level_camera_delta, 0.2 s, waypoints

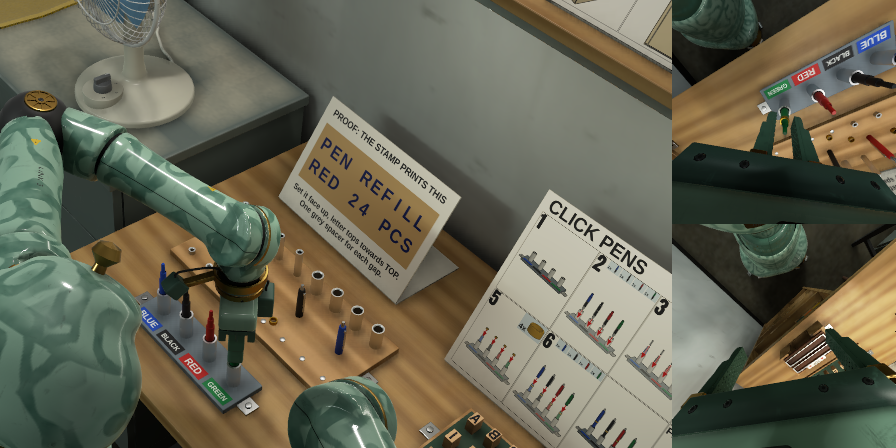R 79 915 511, 0 100 0, -21 0 98, 110. L -26 1068 894, -1 100 0, -3 0 100, 22. Base. Camera 1159, 7 68 73, 99 -10 0

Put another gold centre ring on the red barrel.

R500500500 L500488501500499500500 B500500500
